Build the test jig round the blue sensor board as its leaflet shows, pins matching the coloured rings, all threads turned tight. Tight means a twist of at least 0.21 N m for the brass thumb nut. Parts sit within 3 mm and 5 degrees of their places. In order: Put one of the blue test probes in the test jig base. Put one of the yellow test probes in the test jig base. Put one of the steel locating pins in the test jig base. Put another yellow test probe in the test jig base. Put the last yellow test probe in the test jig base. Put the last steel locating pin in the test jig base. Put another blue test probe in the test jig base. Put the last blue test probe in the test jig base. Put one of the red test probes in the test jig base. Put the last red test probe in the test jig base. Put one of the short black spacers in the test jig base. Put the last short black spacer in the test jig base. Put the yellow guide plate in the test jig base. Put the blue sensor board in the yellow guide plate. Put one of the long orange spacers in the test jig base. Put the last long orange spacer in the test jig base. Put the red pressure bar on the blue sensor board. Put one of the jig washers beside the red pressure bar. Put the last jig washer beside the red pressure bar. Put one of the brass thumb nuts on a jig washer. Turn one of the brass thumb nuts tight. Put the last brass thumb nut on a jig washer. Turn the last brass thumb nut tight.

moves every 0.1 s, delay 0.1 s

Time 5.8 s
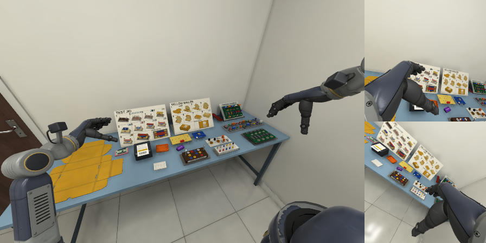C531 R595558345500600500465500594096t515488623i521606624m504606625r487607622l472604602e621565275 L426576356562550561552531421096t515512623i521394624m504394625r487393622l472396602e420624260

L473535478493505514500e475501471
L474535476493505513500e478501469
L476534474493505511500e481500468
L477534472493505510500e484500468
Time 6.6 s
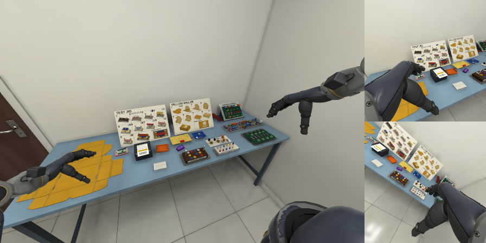C531 R595558345500600500465500594096t515488623i521606624m504606625r487607622l472604602e621565275 L404609334547580538527528408096t515512623i521394624m504394625r487393622l472396602e404625232

L487529469495505503500e497500471
L490527469495505502500e500499473
L492524470496505501500e501499474
L494522472497505501500e503499475
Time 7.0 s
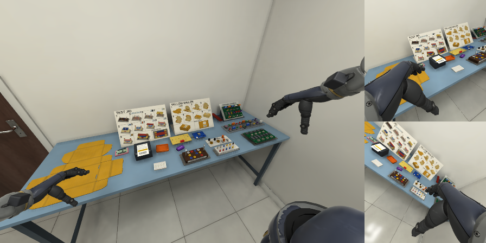C531 R595558345500600500465500594096t515488623i521606624m504606625r487607622l472604602e621565275 L399622320546584528519522404096t515512623i521394624m504394625r487393622l472396602e404626219

L496521473498504500500e504500477
L497519474498504499500e505500479
L498517476499504499500e505499481
L499514478499503499500e506499482
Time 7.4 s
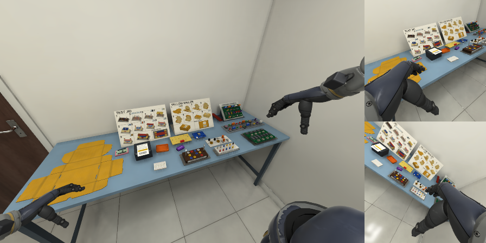C531 R595558345500600500465500594096t515488623i521606624m504606625r487607622l472604602e621565275 L397632308547585523512519403096t515512623i521394624m504394625r487393622l472396602e406626208

L500513480499503498500e506499484
L501511482500503498500e506499486
L501509484e506500487
L502508486500501499500e505500489
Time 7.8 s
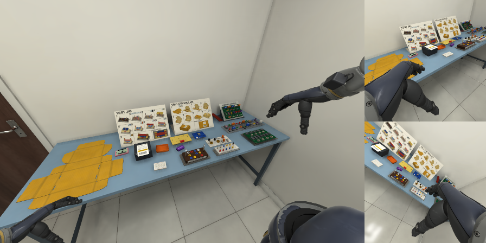C531 R595558345500600500465500594096t515488623i521606624m504606625r487607622l472604602e621565275 L397638299550584520508518402096t515512623i521394624m504394625r487393622l472396602e409626201

L502507488501502498500e505500491
L501505490e504500493
L501504492500501499500e503500495
L502502494e502500496
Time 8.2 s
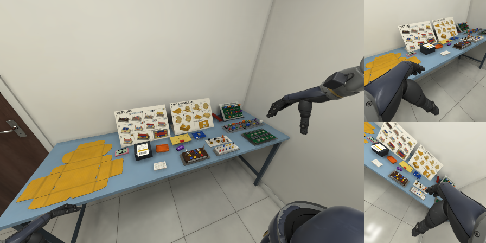C531 R595558346500600500465500594096t515488623i521606624m504606625r487607622l472604602e621565275 L398641294552583520507519402096t515512623i521394624m504394625r487393622l472396602e412626197

L501502495e502499497
hold
hold
hold
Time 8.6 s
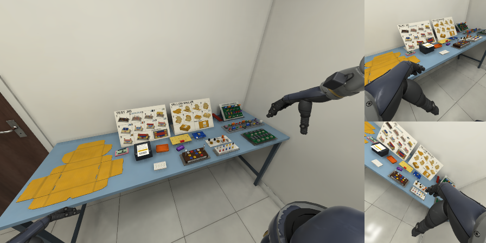C531 R595558346500600500465500594096t515488623i521606624m504606625r487607622l472604602e621565275 L398642292553583519506519402096t515512623i521394624m504394625r487393622l472396602e413626196

hold
hold
L500499498
hold
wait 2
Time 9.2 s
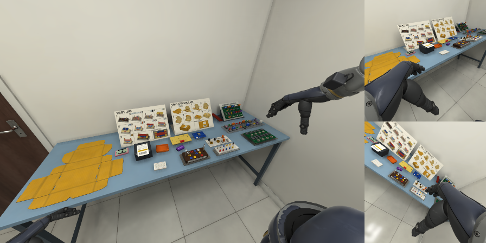C531 R595558346500600500465500594096t515488623i521606624m504606625r487607622l472604602e621565275 L399642292553583519506519402096t515512623i521394624m504394625r487393622l472396602e413626195

B501499500
B504494500
B510488500
B515481499
B520474499
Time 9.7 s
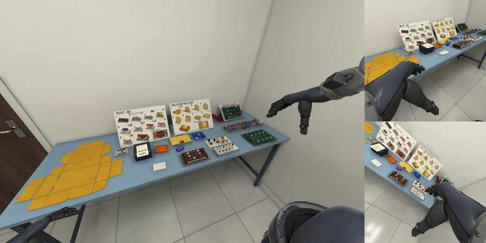C531 R595557346500600500465500594096t515488623i521606624m504606625r487607622l472604602e622565277 L399642293553582520506519402096t515512623i521394624m504394625r487393622l472396602e413626197

B525468499
L502499501 B529463499
B532458499
B535454499
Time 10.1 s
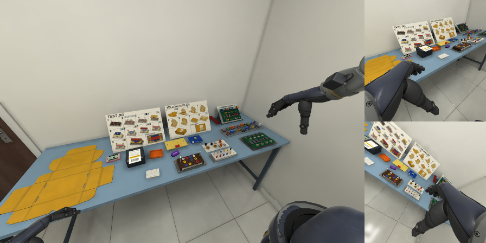C531 R595558346500600500465500594096t515488623i521606624m504606625r487607622l472604602e621565276 L399642292553583519506519402096t515512623i521394624m504394625r487393622l472396602e413626196

B538451499
B540449499
B541447499
B542446498
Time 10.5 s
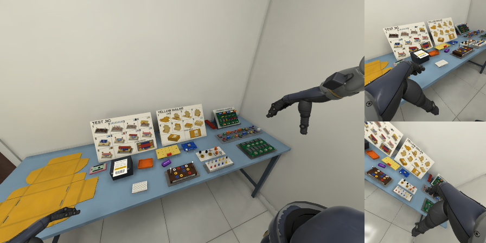C531 R595558346500600500465500594096t515488623i521606624m504606625r487607622l472604602e621565276 L398642292553583519506519402096t515512623i521394624m504394625r487393622l472396602e413626196

B542446498
B541447499
B539449499
B537452499
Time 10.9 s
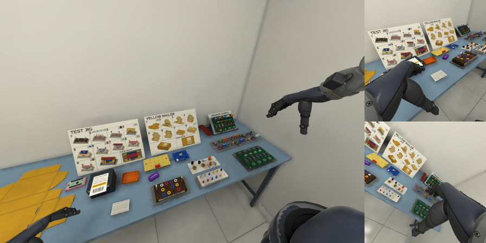C531 R595558346500600500465500594096t515488623i521606624m504606625r487607622l472604602e621565275 L398642292553583519506519402096t515512623i521394624m504394625r487393622l472396602e412626195

B535455499
B532460499
B527465499
B523470499
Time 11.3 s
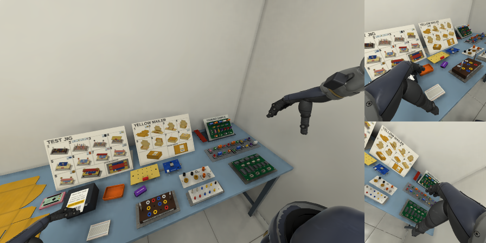C531 R595558345500600500465500594096t515488623i521606624m504606625r487607622l472604602e621565275 L398642292553583519506519402096t515512623i521394624m504394625r487393622l472396602e412626195

B519476499
B514483499
B508489500
hold
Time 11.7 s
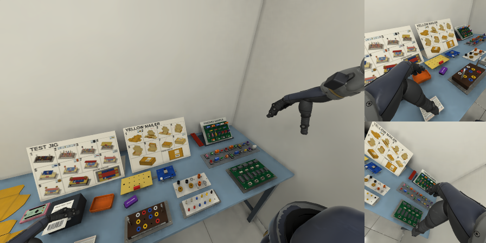C531 R595558345500600499465500594096t515488623i521606624m504606625r487607622l472604602e620565274 L398642291553583519506519402096t515512623i521394624m504394625r487393622l472396602e412626194

hold
hold
hold
hold
